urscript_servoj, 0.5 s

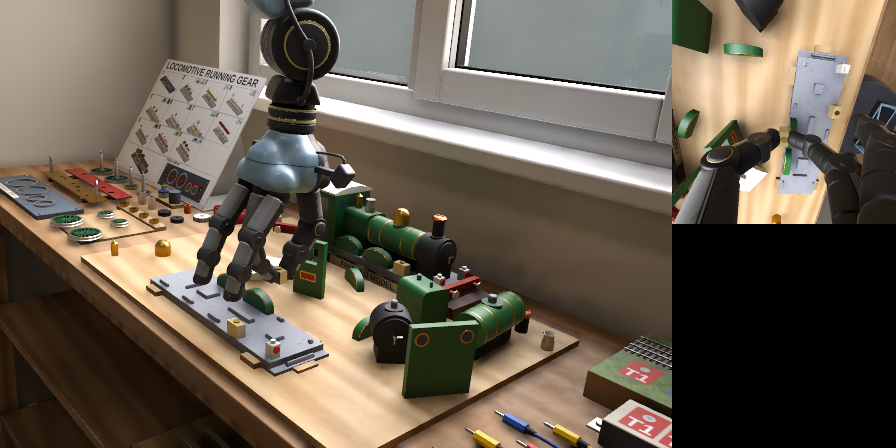R joints -7 33 -11 122 11 29 151, 589 -25 85, -5 -1 -100, -95 -29 5, 6, tips 0 -16 175, 30 95 176, 0 14 177, -30 95 176. Torso joints 478. Camera 260 -745 397, 47 83 -30, 88 -47 7
servoj([-0.1176, 0.5716, -0.1885, 2.1240, 0.1840, 0.5132, 2.6365])
rq_move(244)
set_thumb([0.000, -0.016, 0.175])
set_index([0.030, 0.095, 0.176])
set_middle([0.000, 0.014, 0.177])
set_ring([-0.030, 0.095, 0.176])
set_torso([0.478])

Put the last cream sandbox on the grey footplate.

servoj([-0.0486, 0.6173, -0.1847, 2.1411, 0.2098, 0.4514, 2.6176])
rq_move(255)
set_thumb([0.000, -0.005, 0.171])
set_middle([0.000, -0.002, 0.170])
set_ring([-0.030, 0.094, 0.176])
